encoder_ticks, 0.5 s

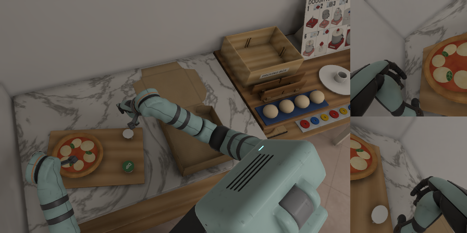R joints 42 19 -19 98 52 -113 70, 557 -141 125, -1 2 -100, 100 0 -1, 30, tips 13 10 91, 13 68 92, 5 36 62. L joints 42 12 -7 88 43 -106 52, 592 170 111, -1 -3 -100, -100 1 1, 30, tips 13 -10 91, 13 -69 92, 5 -36 62. Torso joints 297. Base. Camera 89 208 1009, 33 -45 -83, -72 -69 9
2526,2269,1832,3162,2642,764,2840,30,13,10,91,13,68,92,5,36,62,2526,2188,1972,3054,2537,845,2638,30,13,-10,91,13,-69,92,5,-36,62,297,0,0,2048

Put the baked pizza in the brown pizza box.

2638,2183,1706,2907,2515,978,2846,29,13,10,91,13,69,91,5,36,62,2527,2198,1941,2981,2498,967,2607,30,13,-10,91,13,-69,92,5,-36,62,297,0,0,2048
